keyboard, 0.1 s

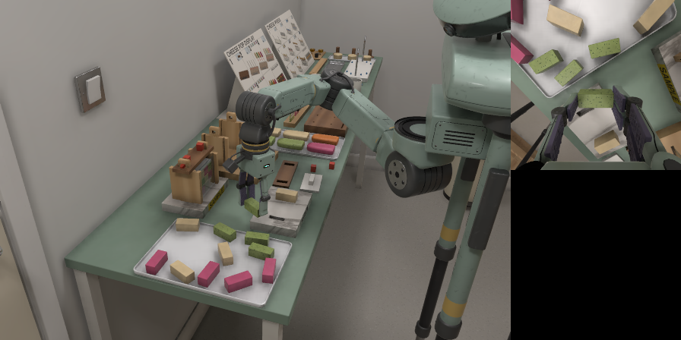R -1 615 931, -1 100 -1, -61 0 79, 54. Base. Camera 694, 0 49 87, 100 0 0

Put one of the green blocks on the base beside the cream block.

> d15 f4 w14 q7 x1
